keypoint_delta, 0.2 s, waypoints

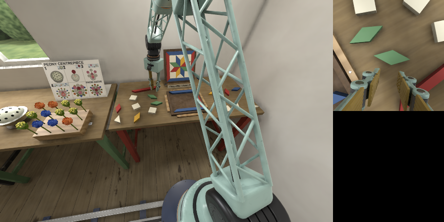R -100 571 778, -4 100 -4, -88 -2 48, 40. Base. Camera 652, 0 75 67, 100 0 0

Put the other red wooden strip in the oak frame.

R461501522492500493512500519 B500500500
